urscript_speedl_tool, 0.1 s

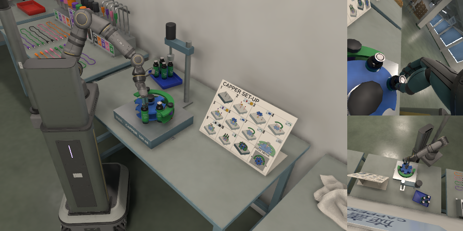R -137 903 1192, -2 100 -1, 22 -1 -98, 18, tips 14 22 104, 20 53 105, 6 54 105. Base. Camera 1082, 1 63 77, 100 -1 0

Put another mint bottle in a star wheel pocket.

speedl(in_tool([0.000, 0.000, 0.000, 0.00, 0.00, 0.00]), a=5)
rq_move(191)
set_thumb([0.000, 0.000, 0.000])
set_index([0.000, 0.000, 0.000])
set_middle([0.001, 0.010, 0.000])
set_base([0.000, 0.000, 0.00])
